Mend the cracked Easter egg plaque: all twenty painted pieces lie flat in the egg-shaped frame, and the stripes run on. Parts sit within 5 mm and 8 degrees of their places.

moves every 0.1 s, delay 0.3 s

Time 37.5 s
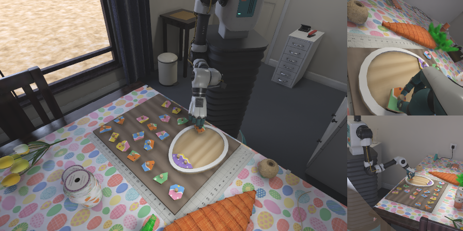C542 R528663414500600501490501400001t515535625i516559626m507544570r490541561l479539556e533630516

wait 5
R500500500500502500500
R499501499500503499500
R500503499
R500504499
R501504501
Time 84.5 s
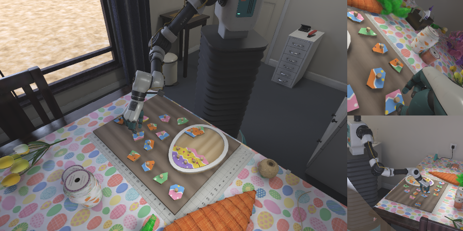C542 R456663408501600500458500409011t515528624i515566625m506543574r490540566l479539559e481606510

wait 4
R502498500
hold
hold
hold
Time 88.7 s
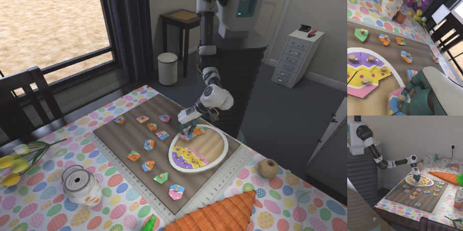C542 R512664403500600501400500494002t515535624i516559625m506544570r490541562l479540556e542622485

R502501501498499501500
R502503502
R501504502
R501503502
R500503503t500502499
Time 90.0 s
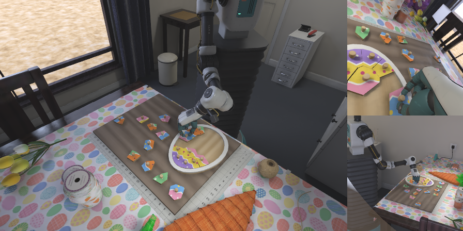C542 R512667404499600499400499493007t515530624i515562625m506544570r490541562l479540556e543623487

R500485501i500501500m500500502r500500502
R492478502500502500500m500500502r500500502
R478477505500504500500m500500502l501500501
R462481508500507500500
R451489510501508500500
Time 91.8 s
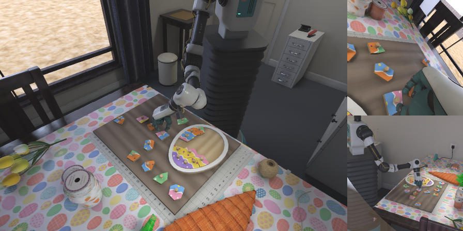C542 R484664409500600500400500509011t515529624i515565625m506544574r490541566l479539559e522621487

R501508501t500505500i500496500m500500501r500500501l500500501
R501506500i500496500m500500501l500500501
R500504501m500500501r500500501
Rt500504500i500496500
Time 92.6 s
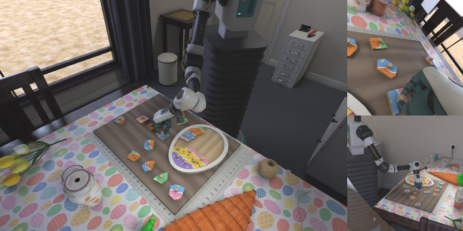C542 R485669409500600500400500509002t515534624i516560625m506543575r490541566l479539560e523621487

R501493500
R501484500t501505499i501496499m500500497r500500497l501501498
R506474497500495501500m500500497l501501498
R515468493500487501500
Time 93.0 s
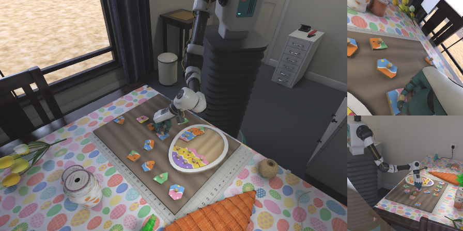C542 R485669409500600500400500509001t515535624i516559625m506544573r490541565l478539558e523621487

R527470486500478500500
R536478480500471500500
R541488476500466500500
R543494475500464500500
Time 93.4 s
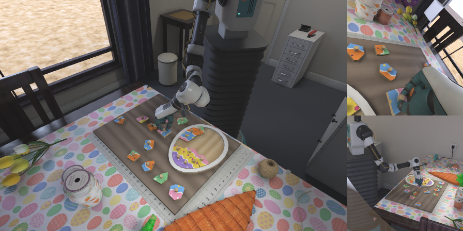C542 R488659407500600500400500498001t515535625i516559626m506544570r490541562l479540556e524621487

R543497475499464500500
R542499475499464500500
R542499475499464500500
R543499475500463499500
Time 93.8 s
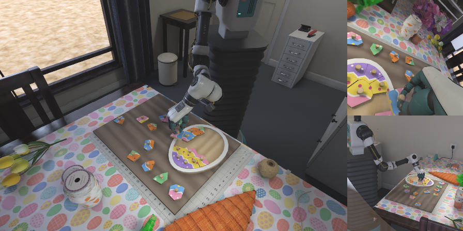C542 R504655397500600501412500453001t515535625i516559626m506544570r490541562l479540556e532623487

R543499476500464499500
R542500476499465499500
R538505479499469500500
R532510482499473500500
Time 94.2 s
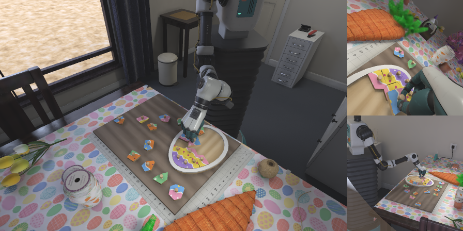C542 R521655386500600501446500416001t515535625i516559626m506544570r490541562l479540556e539622486

R523516488500480500500
R512517493500489499500
R505514498500496499500
R501506500
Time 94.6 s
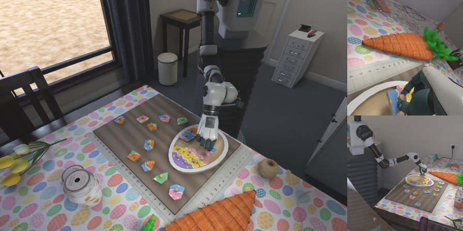C542 R535659378499600500484500401001t515535625i516559626m506544570r490541562l479540556e543620481

hold
hold
R501498501
hold
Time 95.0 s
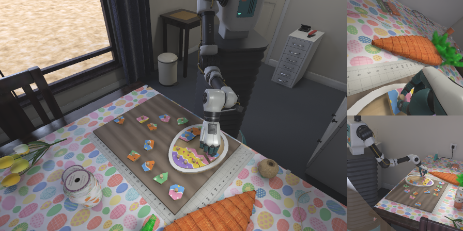C542 R537664376500600500490500401001t515535625i516559626m506544570r490541562l479540556e543619480

R500499501499501500500
R499501501499502500500
R498502502499503500500
R499504502
R500504501
R501503500
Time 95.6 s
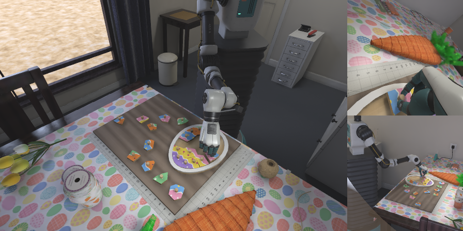C542 R536664376500600499488499401001t515535625i516559626m506544570r490541562l479540556e543619480

R501500499
R501500498
R501500498t500502499i500498499
R500501500t500499500i500499500
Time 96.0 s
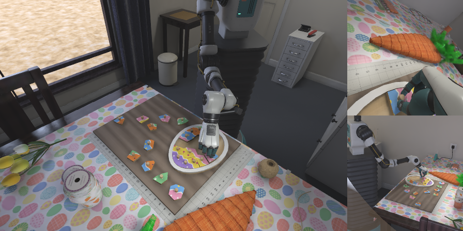C542 R536666376500600499487499401001t515535625i516559626m506544570r490541562l479540556e543620481

Rt500498500i500502500
Rt500496500i500505500
Rt500493500i499507500m500500501r500500501l500500501
Rt500495500i499505500m500500502r500500502l500500502
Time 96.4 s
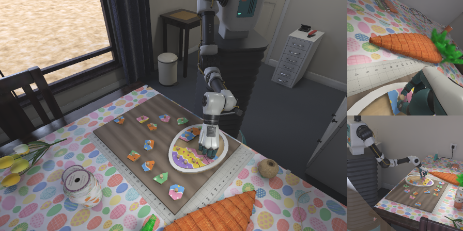C542 R536667375500600499487499401002t515534625i516559626m506544570r490541562l479540556e543619480

Ri499502500
R501497501m500500502r500500502l500500502
R501489501m500500502r500500502
R498480502500501500500m500500502l500499501
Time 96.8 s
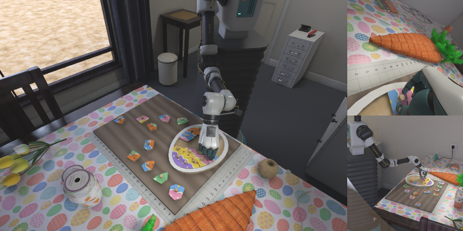C542 R536667376500600499487499401011t515528625i515566626m507544571r490540564l479540557e543619480

R486476509500505500500m500500502
R470478517500511500500
R456485525500516500500
R448490530500519500500
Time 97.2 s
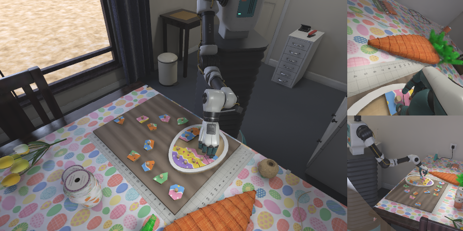C542 R536664376500600499486499401011t515528625i515566626m507543573r490540566l479540559e543619480

R444496532501521500500
R444498532501521501500
R443499531501521501500
R444498531500520500500
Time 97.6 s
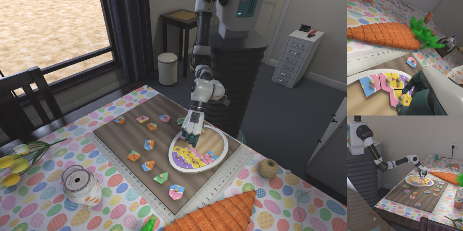C542 R517657386500600499464499407011t515528625i515566626m507543574r490540566l478539559e534623487

R444498531500521500500
R444498532501521500500
R444498532501521500500
R443498532500521501500
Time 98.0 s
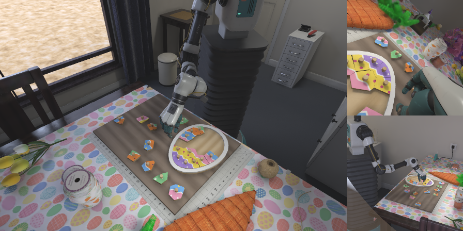C542 R494657399500600499439499421011t515528625i515566626m507543574r490540566l478539559e517624497

R444499532500521501500
R444498531501521500500
R444498531501521500500
R444498531500521500500
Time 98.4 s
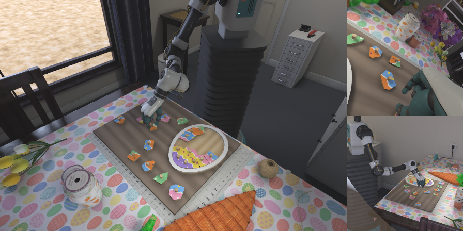C542 R471657412500600499419499442011t515528625i515566626m507543574r490540566l478539559e499619506

R445499530500520500500
R447499529500519500500
R456504525501517500500
R465510520501514501500
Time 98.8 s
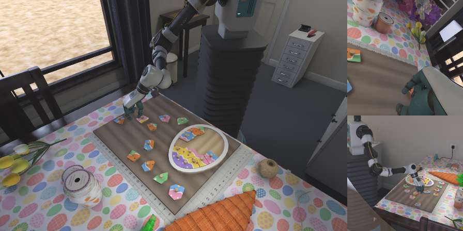C542 R449658425500600500405500468011t515528625i515566626m507543574r490540566l478539559e482607513

R479514513500509501500
R489513507500504501500
R496508503500502500500
R499503501
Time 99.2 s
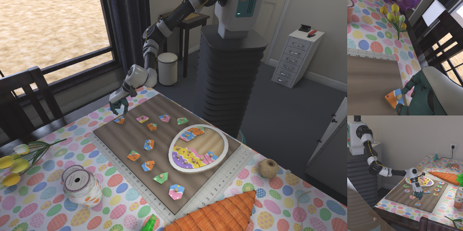C542 R432661434500600500401500489011t515528625i515566626m507543574r490540566l478539559e474598516

hold
hold
hold
R501502500
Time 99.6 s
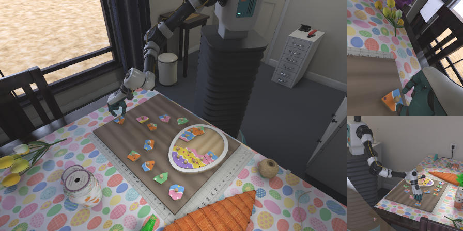C542 R430664435500600500400500492011t515528625i515566626m507543574r490540566l478539559e476600515

R501507499t500501500i500498500
R501509499t500504499i500495499m500500499r500500499l501500499
R502509500t500505500i500495500m499500500r500499500l501500500
R501506500t500505500i501495500r500500501
R501504500i500496500m500500501r500500501l500500501
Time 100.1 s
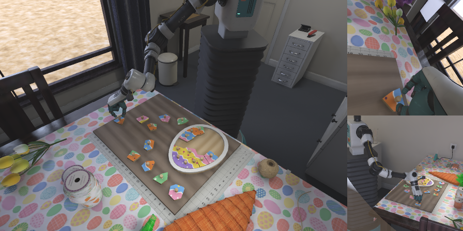C542 R429666435500600500400500492010t515529624i515565626m507543574r490540566l478539559e477602515

Rt500504500i501495500
Rt500504500i500495500
Rt500503499i500497499m500500499r500500499l500500499
Rm500500497r500500497l500500498
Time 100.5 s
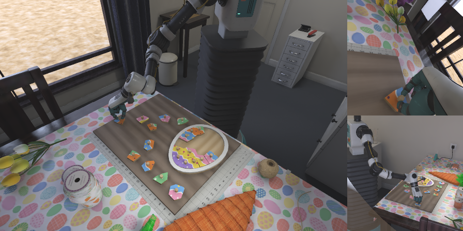C542 R429669435500600500400500492003t515533624i516559626m506543574r490540566l479539559e479604514

hold
R501494500m500500497r500500497l500501498
R502485500t501504499i501496499m500500497r500501498l500501498
R507474498500498500500
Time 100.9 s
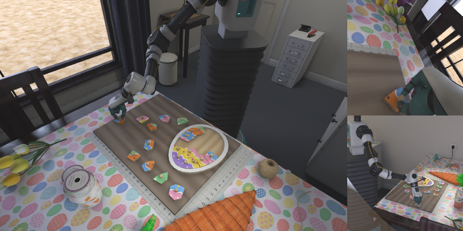C542 R429669435500600500400500492002t515534624i516558626m506544573r490540565l479539558e479604514

R517468494500494500500
R531470488500489500500
R545477481500484500500
R554487477500481500500
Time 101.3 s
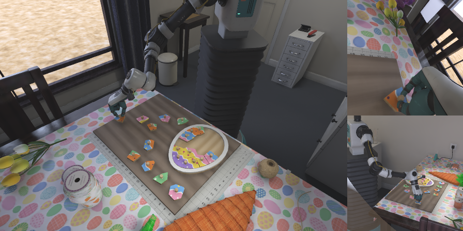C542 R431663434500600500400500490002t515534624i516558626m507544570r490541562l478540556e476601515

R558494475500480500500
R559498475500479500500
R559499475500479500500
R559499475500479500500
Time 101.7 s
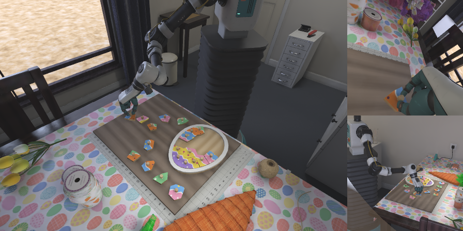C542 R449655427500600500405500468002t515534624i516558626m507544569r490541562l478540556e476601517

R558498475500479500500
R559499475500479500500
R558499475500479500500
R558499475500480499500
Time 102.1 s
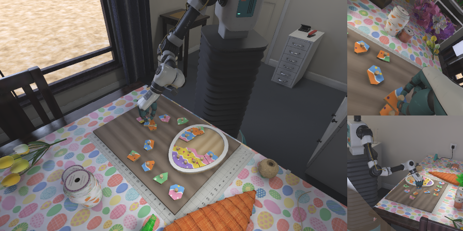C542 R472655416500600500418500442002t515534624i516558626m507544569r490541562l478540556e492615512

R558498475500479499500
R559499476500479500500
R558499476499479500500
R558498476499480500500
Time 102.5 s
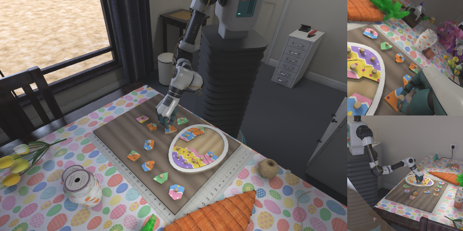C542 R495655405500600500438500422002t515534624i516558626m507544569r490541562l478540556e511624505

R559498476500479500500
R558499476500480500500
R555500477499480499500
R549505480499482499500
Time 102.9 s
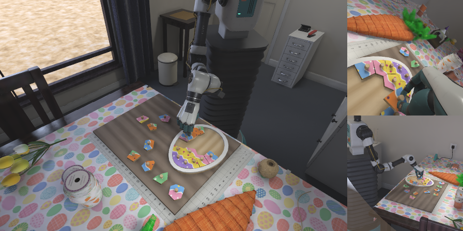C542 R515655396500600500460500408002t515534624i516558626m507544569r490541562l478540556e530626497

R539511484500486499500
R527516490500491500500
R514517495499495500500
R506513499
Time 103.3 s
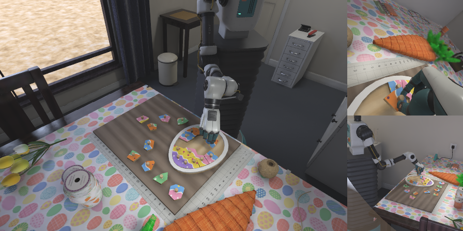C542 R539657386500600500489500401002t515534624i516558626m507544569r490541562l478540556e544624489

hold
hold
hold
hold
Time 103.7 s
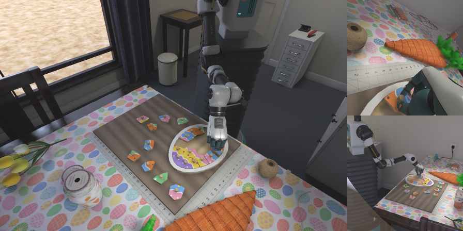C542 R544663383500600500495500400002t515534624i516558626m507544569r490541562l478540556e548622487

R499500502500502500500
R498502502500503500500
R498504502499503500500
R500503501
R501503500
